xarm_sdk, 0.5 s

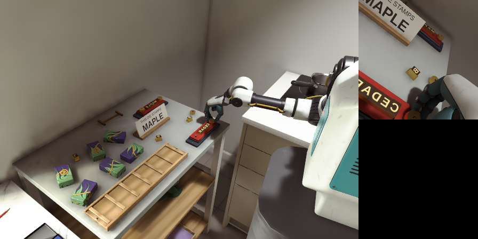R 435 -487 903, 1 1 -100, 98 -19 1, 15, tips 12 33 123, 21 66 125, 4 60 124, -10 43 56, -22 42 51. Base. Camera 144 561 1654, 33 -75 -58, -90 -43 4
arm.set_servo_cartesian([435.4, -486.9, 902.8, 179.6, -0.6, 79.2])
arm.set_gripper_position(134)
arm.move_thumb(12.3, 33.1, 123.2)
arm.move_index(21.3, 66.2, 125.3)
arm.move_middle(4.3, 60.2, 123.9)
arm.move_ring(-10.0, 43.0, 55.8)
arm.move_little(-22.0, 41.6, 51.1)
base.move(0.0, 0.0, 0.0)

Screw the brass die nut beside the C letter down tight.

arm.set_servo_cartesian([435.1, -485.1, 903.8, 179.7, -0.7, 78.8])
arm.set_gripper_position(211)
arm.move_thumb(11.1, 27.3, 122.5)
arm.move_index(25.3, 69.9, 124.6)
arm.move_middle(3.1, 66.2, 124.1)
arm.move_ring(-10.2, 43.2, 55.7)
arm.move_little(-21.2, 40.8, 51.8)
